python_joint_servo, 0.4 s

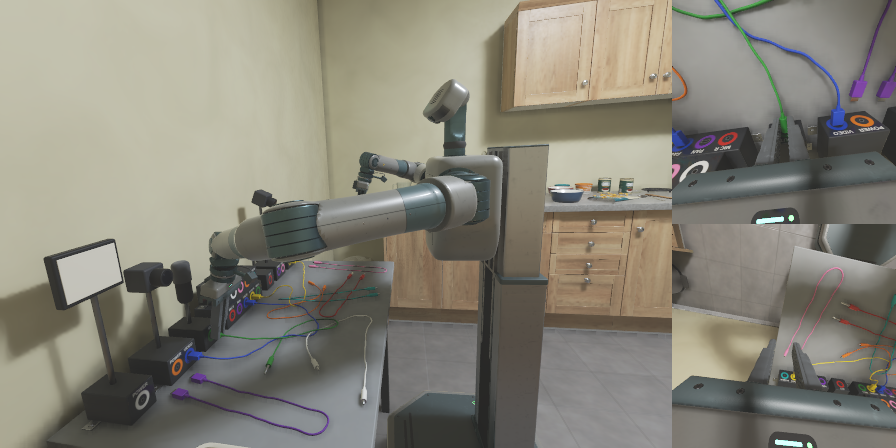R joints 110 91 -92 139 -88 92 -131, 401 -439 1024, 28 0 -96, 0 100 0, 31. L joints 90 41 -104 87 -100 66 -134, 722 282 842, 24 -1 -97, 5 100 0, 13. Torso joints 669. Base. Camera 238 1038 1301, 17 -96 -20, -99 -16 -6
right.servo_j([1.926, 1.584, -1.604, 2.427, -1.540, 1.598, -2.293])
right.gripper.move(0.031)
left.servo_j([1.564, 0.721, -1.815, 1.522, -1.738, 1.149, -2.333])
left.gripper.move(0.013)
torso.move(0.669)
base.move(0.000, 0.000, 0.000)

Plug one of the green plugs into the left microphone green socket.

right.servo_j([1.926, 1.583, -1.604, 2.426, -1.540, 1.598, -2.294])
left.servo_j([1.564, 0.756, -1.817, 1.598, -1.813, 1.118, -2.265])
left.gripper.move(0.000)
base.move(0.001, 0.000, -0.003)
